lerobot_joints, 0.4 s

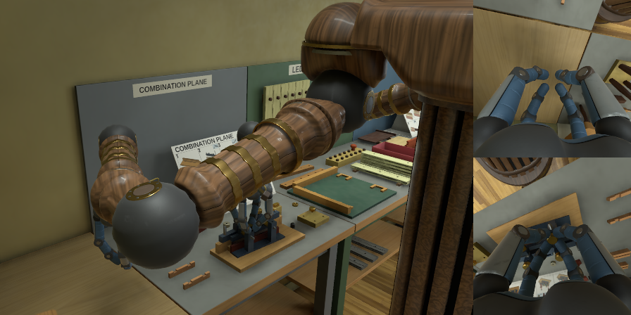R joints 7 66 -94 108 66 -93 71, 451 170 106, 0 0 -100, 87 50 0, 16, tips 0 -18 178, 19 -3 178, 4 17 178, -16 3 178. L joints 107 79 -99 126 76 -89 82, 399 572 170, 0 0 -100, -47 -88 0, 25, tips 0 22 179, 23 0 179, 0 -23 179, -22 0 179. Torso joints 395. Base. Camera -451 874 728, 76 -55 -33, -58 -81 1
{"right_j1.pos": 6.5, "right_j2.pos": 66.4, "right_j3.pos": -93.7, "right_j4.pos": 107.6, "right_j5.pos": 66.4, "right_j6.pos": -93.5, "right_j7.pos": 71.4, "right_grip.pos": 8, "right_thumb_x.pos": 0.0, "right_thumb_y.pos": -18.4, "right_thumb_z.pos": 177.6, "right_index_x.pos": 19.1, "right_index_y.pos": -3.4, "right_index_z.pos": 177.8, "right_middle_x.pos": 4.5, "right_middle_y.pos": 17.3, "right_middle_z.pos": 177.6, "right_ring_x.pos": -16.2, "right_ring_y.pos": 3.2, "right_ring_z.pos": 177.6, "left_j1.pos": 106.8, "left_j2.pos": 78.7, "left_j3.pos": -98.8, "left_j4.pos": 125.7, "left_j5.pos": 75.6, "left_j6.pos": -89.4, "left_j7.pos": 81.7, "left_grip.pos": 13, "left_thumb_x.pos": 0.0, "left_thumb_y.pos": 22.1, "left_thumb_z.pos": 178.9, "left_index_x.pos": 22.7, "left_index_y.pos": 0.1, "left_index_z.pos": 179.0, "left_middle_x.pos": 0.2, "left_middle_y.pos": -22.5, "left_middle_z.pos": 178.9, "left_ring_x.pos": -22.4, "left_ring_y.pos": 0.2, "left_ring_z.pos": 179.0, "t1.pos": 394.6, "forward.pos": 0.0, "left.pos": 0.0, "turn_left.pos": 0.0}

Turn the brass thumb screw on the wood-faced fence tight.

{"right_j1.pos": 6.4, "right_j2.pos": 62.9, "right_j3.pos": -90.8, "right_j4.pos": 107.5, "right_j5.pos": 63.6, "right_j6.pos": -97.0, "right_j7.pos": 95.3, "right_grip.pos": 0, "right_thumb_x.pos": 0.0, "right_thumb_y.pos": 8.5, "right_thumb_z.pos": 159.7, "right_index_x.pos": -19.1, "right_index_y.pos": 3.0, "right_index_z.pos": 148.6, "right_middle_x.pos": -3.3, "right_middle_y.pos": -19.9, "right_middle_z.pos": 148.4, "right_ring_x.pos": 19.8, "right_ring_y.pos": -4.1, "right_ring_z.pos": 149.3, "left_j1.pos": 106.8, "left_j2.pos": 78.7, "left_j3.pos": -98.9, "left_j4.pos": 125.6, "left_j5.pos": 75.5, "left_j6.pos": -89.4, "left_j7.pos": 81.7, "left_grip.pos": 13, "left_thumb_x.pos": 0.0, "left_thumb_y.pos": 22.4, "left_thumb_z.pos": 179.0, "left_index_x.pos": 22.6, "left_index_y.pos": 0.1, "left_index_z.pos": 179.0, "left_middle_x.pos": 0.2, "left_middle_y.pos": -22.4, "left_middle_z.pos": 179.0, "left_ring_x.pos": -22.4, "left_ring_y.pos": 0.2, "left_ring_z.pos": 179.0, "t1.pos": 394.8, "forward.pos": 0.0, "left.pos": 0.2, "turn_left.pos": 0.0}
